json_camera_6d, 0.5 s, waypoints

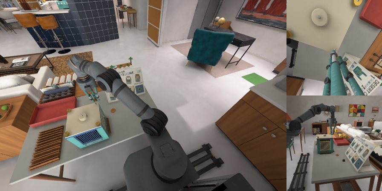R -360 28 780, -1 67 74, -100 -6 4, 25. Base. Camera 874, 0 -67 -74
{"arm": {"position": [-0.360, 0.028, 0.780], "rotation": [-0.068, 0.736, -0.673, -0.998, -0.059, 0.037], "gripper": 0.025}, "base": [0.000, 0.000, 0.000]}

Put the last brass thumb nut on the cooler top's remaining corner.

{"arm": {"position": [-0.379, 0.039, 0.770], "rotation": [0.126, 0.730, -0.672, -0.992, 0.088, -0.090], "gripper": 0.000}, "base": [0.000, 0.000, 0.000]}
